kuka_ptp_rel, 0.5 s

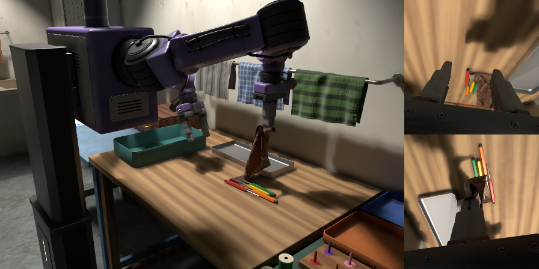R joints 123 58 52 114 -51 -90 -14, 461 -255 232, 0 0 -100, -100 1 0, 2. L joints 58 41 102 118 -85 -82 7, 392 10 131, 0 -42 -91, 100 0 1, 60. Torso joints 822. Base. Camera -330 -939 536, 58 75 -32, 79 -62 -1

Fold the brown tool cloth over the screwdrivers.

R: PTP_REL {A1 -0.01, A2 0.05, A3 -0.01, A4 -0.02, A5 -0.01, A6 0.01, A7 -0.07}
R: GRIP(3.5)
L: PTP_REL {A1 0.02, A2 -0.08, A3 -0.02, A4 -0.05, A5 0.00, A6 -0.04, A7 0.05}
